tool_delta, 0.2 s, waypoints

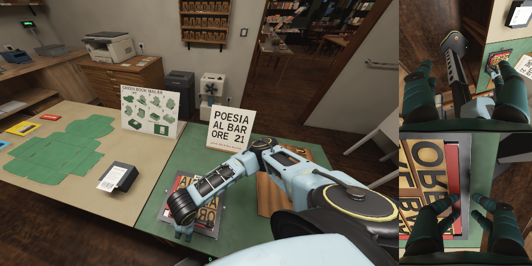R -44 610 119, 0 100 0, -25 0 -97, 22, tips 18 -18 131, 19 19 132, -19 19 131, -19 -18 131. L -473 305 -88, 36 92 16, 28 -27 92, 112, tips 19 66 131, 19 -66 131, -19 -66 131, -19 66 131. Base. Camera 654, 0 70 72, 100 0 0

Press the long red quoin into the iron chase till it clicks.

R500501504500500500499t500500500i500500500m500500500r500500500 L500500500 B500500500
